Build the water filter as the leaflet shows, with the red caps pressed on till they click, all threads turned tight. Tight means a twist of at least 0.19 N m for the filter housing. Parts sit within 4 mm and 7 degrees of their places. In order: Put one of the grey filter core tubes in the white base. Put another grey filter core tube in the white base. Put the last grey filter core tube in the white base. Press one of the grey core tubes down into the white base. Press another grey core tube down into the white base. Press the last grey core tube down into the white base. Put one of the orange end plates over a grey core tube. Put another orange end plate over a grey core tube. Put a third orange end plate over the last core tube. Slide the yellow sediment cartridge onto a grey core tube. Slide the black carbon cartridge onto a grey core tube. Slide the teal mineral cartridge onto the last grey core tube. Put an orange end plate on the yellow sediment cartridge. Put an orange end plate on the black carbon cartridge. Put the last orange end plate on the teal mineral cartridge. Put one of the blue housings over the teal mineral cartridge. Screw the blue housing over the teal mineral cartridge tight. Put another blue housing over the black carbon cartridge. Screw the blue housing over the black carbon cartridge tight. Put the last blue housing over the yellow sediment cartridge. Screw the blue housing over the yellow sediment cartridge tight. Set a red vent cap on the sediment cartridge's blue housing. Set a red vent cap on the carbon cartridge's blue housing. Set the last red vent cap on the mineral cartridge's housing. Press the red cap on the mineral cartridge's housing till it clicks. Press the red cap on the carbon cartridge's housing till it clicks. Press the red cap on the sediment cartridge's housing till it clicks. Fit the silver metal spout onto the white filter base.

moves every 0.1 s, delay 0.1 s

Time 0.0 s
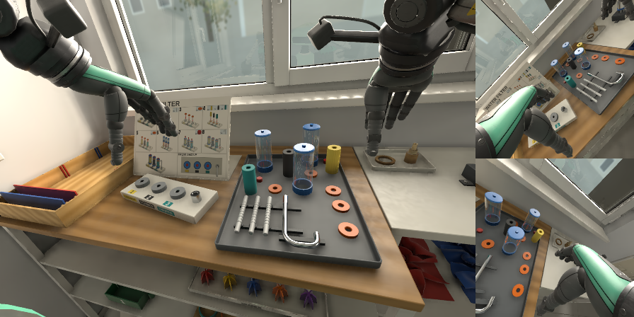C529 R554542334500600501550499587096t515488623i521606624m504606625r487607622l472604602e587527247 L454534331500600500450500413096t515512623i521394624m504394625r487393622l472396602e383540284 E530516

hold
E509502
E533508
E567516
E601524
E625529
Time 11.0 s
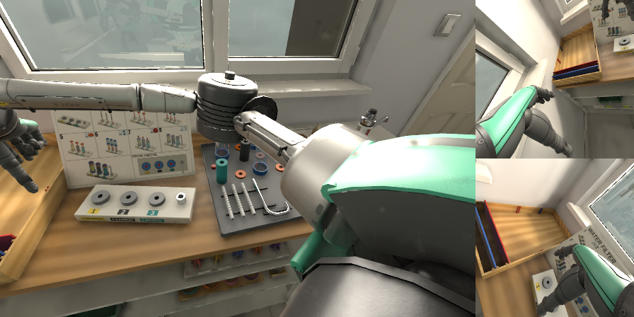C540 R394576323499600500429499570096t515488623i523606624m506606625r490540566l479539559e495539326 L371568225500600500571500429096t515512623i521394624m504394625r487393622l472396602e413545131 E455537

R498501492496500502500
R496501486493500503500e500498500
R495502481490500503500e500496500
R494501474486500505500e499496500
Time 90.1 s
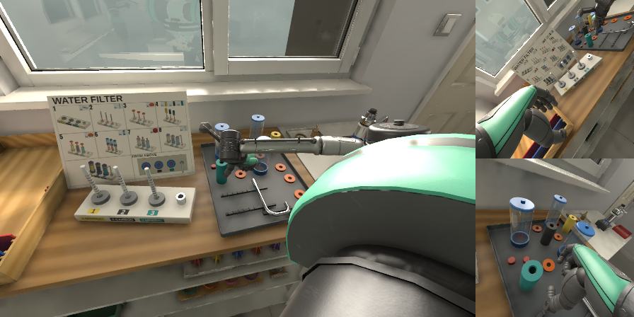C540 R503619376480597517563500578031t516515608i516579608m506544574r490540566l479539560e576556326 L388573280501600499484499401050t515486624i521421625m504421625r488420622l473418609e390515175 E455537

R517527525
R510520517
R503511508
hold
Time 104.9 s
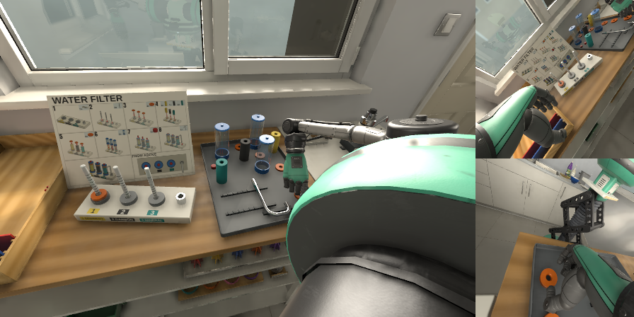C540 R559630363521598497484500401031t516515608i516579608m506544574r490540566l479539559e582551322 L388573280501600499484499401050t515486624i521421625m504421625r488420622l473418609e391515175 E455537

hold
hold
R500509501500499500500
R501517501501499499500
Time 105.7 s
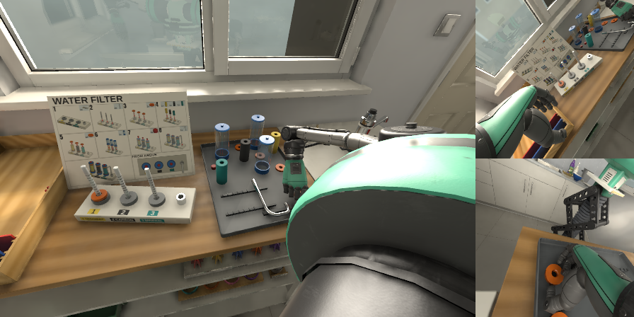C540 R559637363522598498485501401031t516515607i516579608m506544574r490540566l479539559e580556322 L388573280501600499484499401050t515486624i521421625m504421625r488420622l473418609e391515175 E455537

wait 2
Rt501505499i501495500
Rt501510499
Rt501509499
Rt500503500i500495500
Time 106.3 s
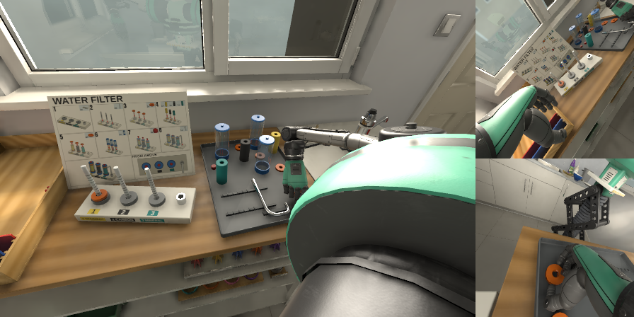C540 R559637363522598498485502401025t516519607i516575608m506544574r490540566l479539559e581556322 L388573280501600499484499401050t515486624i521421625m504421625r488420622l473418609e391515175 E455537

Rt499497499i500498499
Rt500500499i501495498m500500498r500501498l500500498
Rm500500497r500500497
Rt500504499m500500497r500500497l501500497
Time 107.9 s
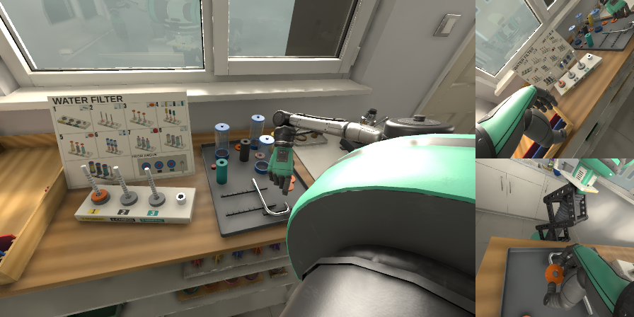C540 R542623361521598494466501406023t517521606i517573608m506545564r490542557l478541552e580553323 L388573280501600499484499401050t515486624i521421625m504421625r488420622l473418609e391515175 E455537

R446480494500516501500
R446481494500516501500
R446481494500516500500
R446481494500516500500
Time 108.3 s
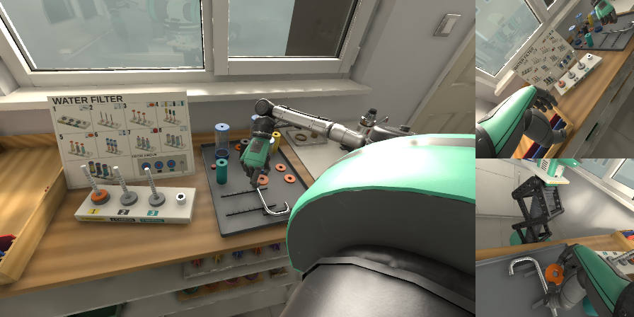C540 R520615359519598489446501416023t517521606i517573608m506545564r490542557l478541552e575559325 L388573280501600499484499401050t515486624i521421625m504421625r488420622l473418609e391515175 E455537

R446481494500516500500
R446482494500516501500
R446482494500516501500
R446481494500516501500
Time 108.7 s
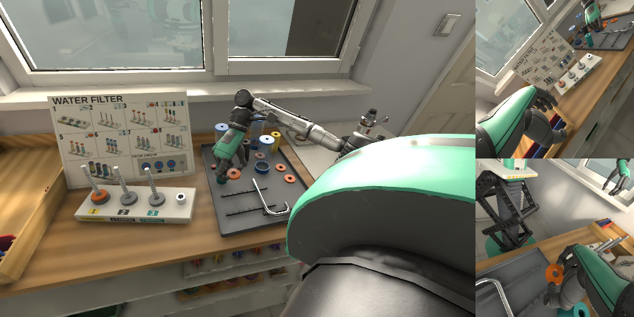C540 R497607356516598485429501430023t517521606i517573608m506545564r490542557l478541552e566565328 L388573280500600499484499401050t515486624i521421625m504421625r488420622l473418609e391515175 E455537

R446481494500516500500
R446481494500516500500
R446481494500516501500
R446481495500516501500
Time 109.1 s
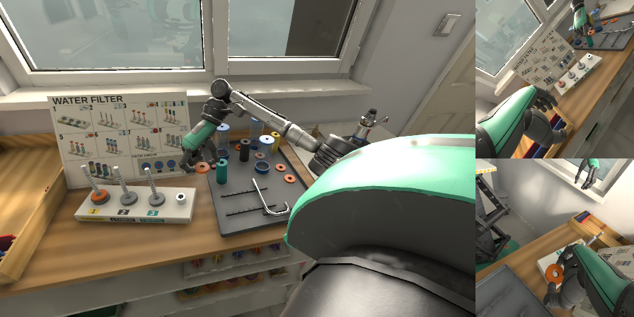C540 R475599353512598481415501448023t517521606i517573608m506545564r490542557l478541552e554569330 L388573280500600499484499401050t515486624i521421625m504421625r488420622l473418609e391515175 E455537

R446482495500516501500e469499506
R446482494500515500500
R446483494501512500500
R444485494501507501500
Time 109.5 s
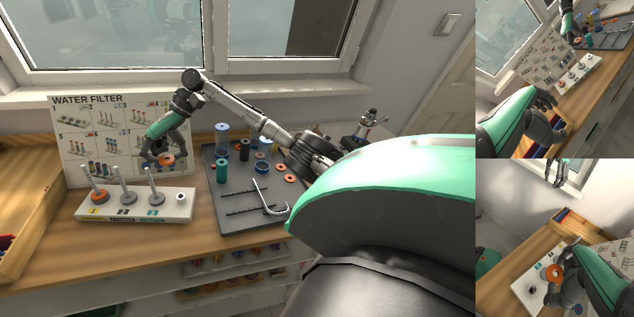C540 R452591351507597479405500468023t517521606i517573608m506545564r490542557l478541552e540569333 L388573280501600499484499401050t515486624i521421625m504421625r488420622l473418609e391515175 E455537

R443489494501503501500
R447497494
R453508495
R467517496
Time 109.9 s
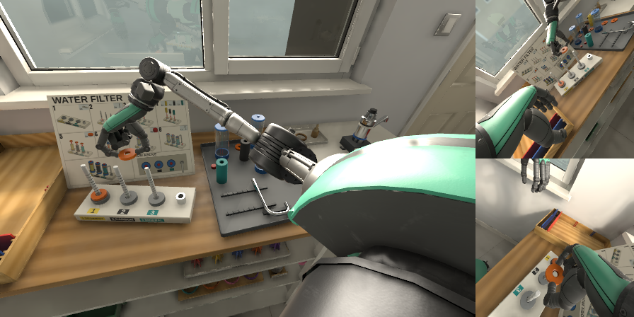C540 R429586348506598479403500474023t517521606i517573608m506545564r490542557l478541552e520565332 L388573280500600499484499401050t515486624i521421625m504421625r488420622l473418609e391515175 E455537

R483522498
R496519499
R500511500
hold
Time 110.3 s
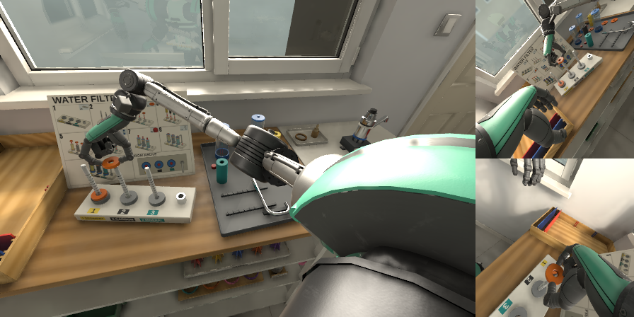C540 R420594347506598479404500474023t517521606i517573608m506545564r490542557l478541552e512566329 L388573280501600499484499401050t515486624i521421625m504421625r488420622l473418609e391515175 E455537

Rt499503500i501495498
hold
R501502501499500501500
R503506503498501502500
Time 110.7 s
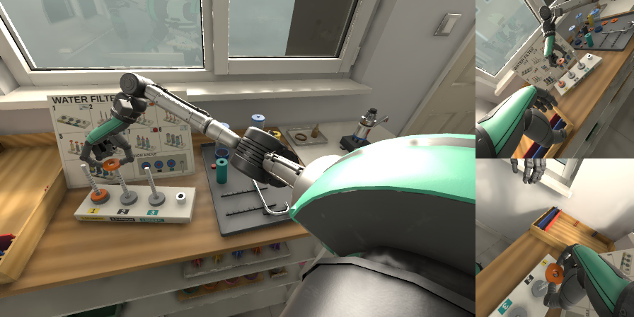C540 R420594347505598479404500474023t516521607i517572607m506545564r490542557l478541552e512566329 L388573280501600499484499401050t515486624i521421625m504421625r488420622l473418609e391515175 E455537

R503511503497501502500
R502514502496500500500
R500517500495499499500
R500520499492500498500
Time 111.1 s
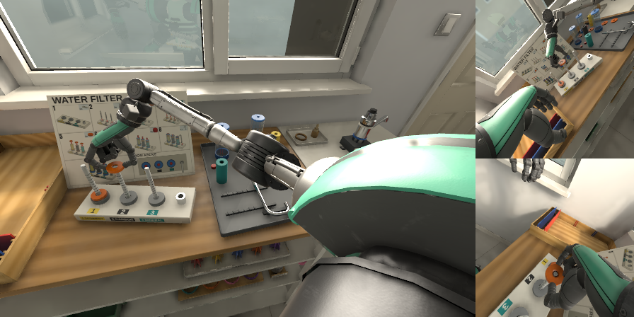C540 R421598348504597475403497474023t516521607i517572607m506545564r490542557l478541552e513568329 L388573280501600499484499401050t515486624i521421625m504421625r488420622l473418609e391515175 E455537

R500522499491500498500
R500523500493500498500
R499524500
R500527500
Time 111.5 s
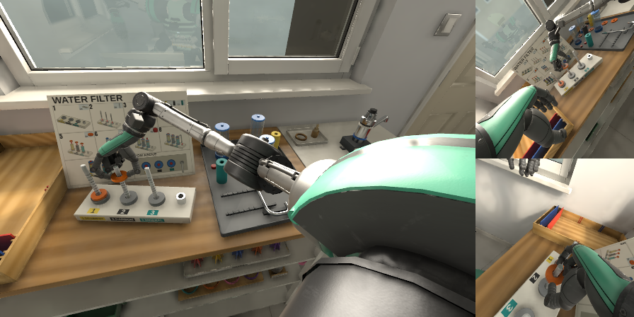C540 R421607347506593465403497474023t516521607i517572607m506545564r490542557l478541552e509569326 L388573280501600499484499401050t515486624i521421625m504421625r488420622l473418609e391515175 E455537

R500528499500500500500
R500529500
R500527500
R500524500
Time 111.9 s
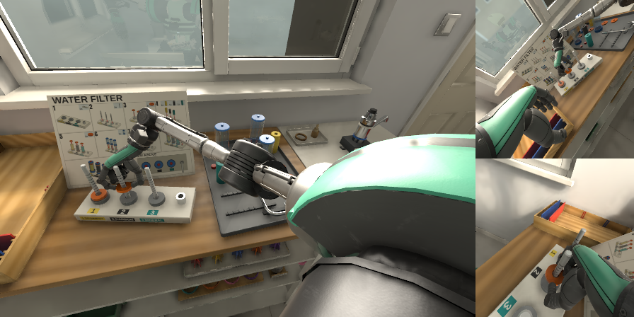C540 R420618347507593464403497474023t516521607i517572607m506545564r490542557l478541552e506571324 L388573280501600499484499401050t515486624i521421625m504421625r488420622l473418609e391515175 E455537

R500516500
R500507500
hold
hold
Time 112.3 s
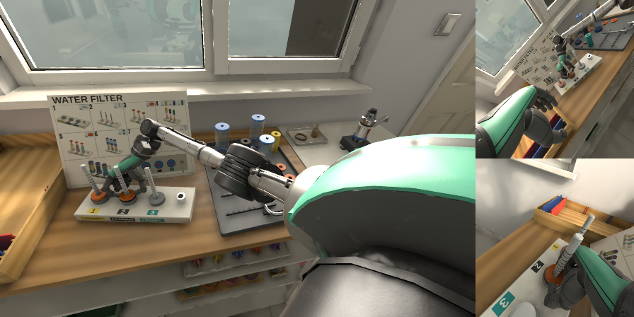C540 R421626347507593464403497474023t516521607i517572607m506545564r490542557l478541552e504572322 L388573280501600499484499401050t515486624i521421625m504421625r488420622l473418609e391515175 E455537

hold
hold
Rt500502499i500498499
R500499501t499500500i500499500
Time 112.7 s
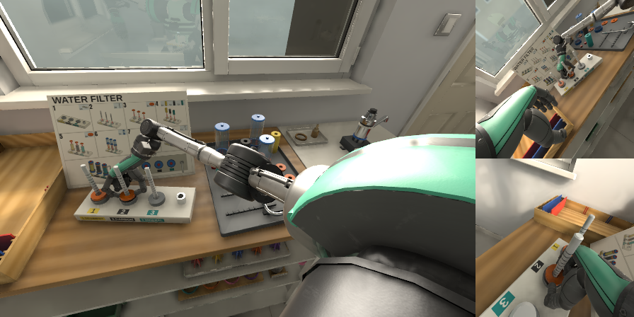C540 R420626347507593464403497474023t516521607i517572607m506545564r490542557l478541552e504572322 L388573280501600499484499401050t515486624i521421625m504421625r488420622l473418609e391515175 E455537

Rt500499500i500501500
Rt500498500i500502500
Rt499497500i500502500
Rt499497500i500503500
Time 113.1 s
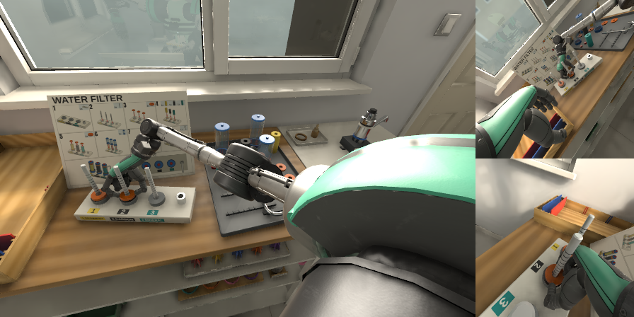C540 R420626347507593464403497474025t516519607i517574608m506545564r490542557l478541552e504572322 L388573280501600499484499401050t515486624i521421625m504421625r488420622l473418609e391515175 E455537

Rt500497500m500499503r500500502l500500501
Ri499502500m500499506r500499504l500500503
Rt501500500m500499507l501498505
Rm500500506r499500504l500499503
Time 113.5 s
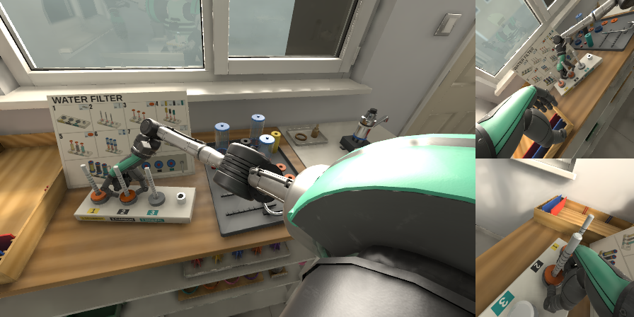C540 R420625348507593464403497474029t516516607i516576608m506544567r490542559l478541553e504572322 L388573280501600499484499401050t515486624i521421625m504421625r488420622l473418609e391515175 E455537

Rm500500504r499500503
R500499500r500500502l500500502
R500498500r500500502
Rm500500501
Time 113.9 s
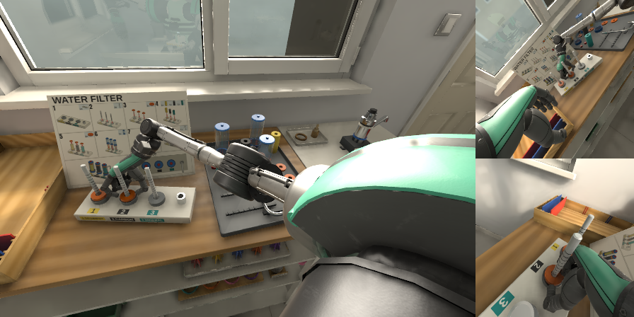C540 R420625348507593464403497474029t516516607i516577608m506543573r490542563l478540557e504572322 L388573280501600499484499401050t515486624i521421625m504421625r488420622l473418609e391515175 E455537

R500494503r500499501l501500501
R499485507r500499501
R501477512500502500500
R505475518500504499500r500499501l500499501
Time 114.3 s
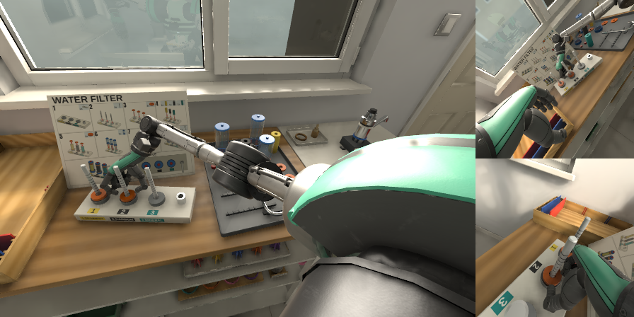C540 R420623349507593464403497474029t516516607i516577608m506543574r490541565l479540558e503570323 L388573280501600499484499401050t515486624i521421625m504421625r488420622l473418609e391515175 E455537

R517478522500507499500
R532480524501510500500e543507516
R546485522501513500500
R553488518500513499500
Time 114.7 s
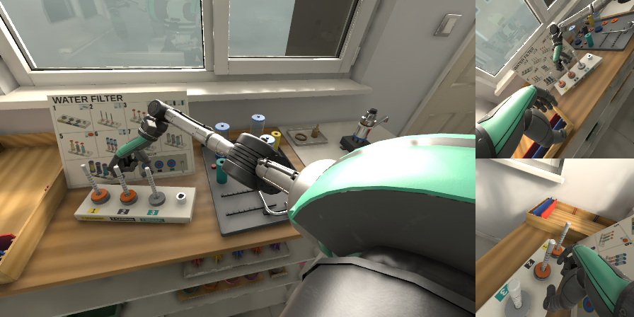C540 R427613357504593464401498484029t516516607i516577608m506543574r490540566l478539559e512569328 L388573280501600499484499401050t515486624i521421625m504421625r488420622l473418609e391515175 E455537

R555492513500513499500
R556494511501513499500
R556495510501513499500
R555494511500513499500
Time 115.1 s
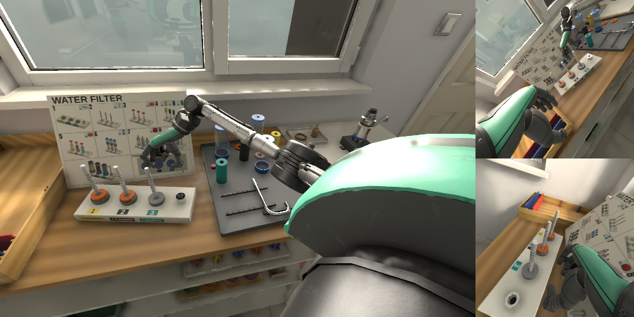C540 R448610364498594466400499503029t516516607i516577608m506543574r490540566l478539559e538574330 L388573280501600499484499401050t515486624i521421625m504421625r488420622l473418609e391515175 E455537

R555493512500513500500
R555492513500513500500e554481492
R555491514500513499500
R554489516500513499500
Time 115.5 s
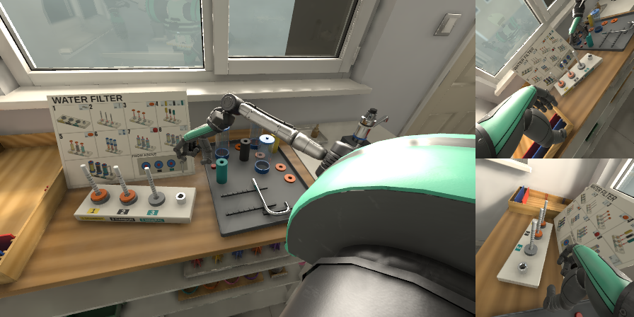C540 R471607369492594468402499522029t516516607i516577608m506543574r490540566l478539559e562570327 L388573280501600499484499401050t515486624i521421625m504421625r488420622l473418609e391515175 E455537

R547490514500511499500
R535491511500508499500
R526494508500506499500e520472495
R523494508500506500500e517468496
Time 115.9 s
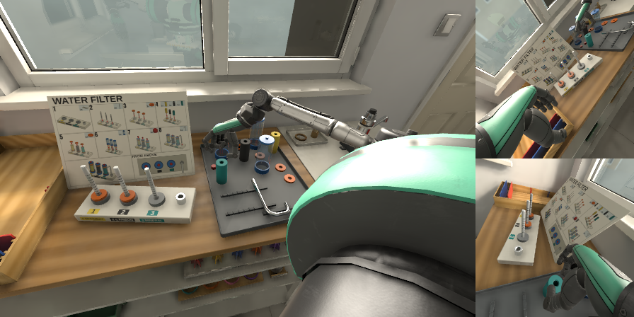C540 R490603375488595470407500537029t516516607i516577608m506543574r490540566l478539559e578558323 L388573280501600499484499401050t515486624i521421625m504421625r488420622l473418609e390515175 E455537

R522493508500506500500e515471495
R523492508500506500500e512491492
R525493508500506499500e510515488
R528492510501507499500e510522485
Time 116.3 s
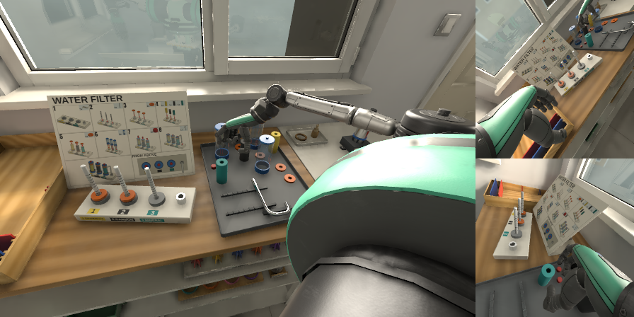C540 R499600378485595471411499545029t516516607i516577608m506543574r490540566l478539559e585548321 L388573280501600499484499401050t515486624i521421625m504421625r488420622l473418609e391515175 E455537

R532490512501508499500
R540486515501510499500
R547485519501512499500
R551487521501513499500
